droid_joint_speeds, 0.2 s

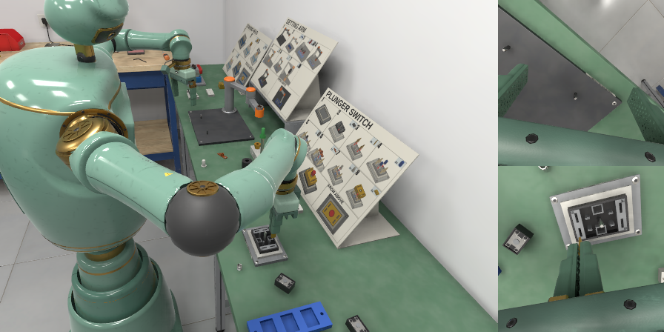R joints 120 68 -119 118 123 -96 81, 412 -333 990, -1 0 -100, 8 100 0, 1. L joints 132 87 -120 125 -123 113 -158, 358 401 1027, 1 0 -100, -38 93 -1, 110. Torso joints 327. Base. Camera 130 -827 1537, 32 77 -56, 93 -36 4

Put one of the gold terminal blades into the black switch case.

[-0.11, -0.01, -0.01, -0.01, -0.12, 0.11, -0.03, 1.00, 0.00, 0.00, 0.00, 0.00, 0.00, 0.00, 0.00, 0.00, 0.000, 0.000, 0.000, 0.00]
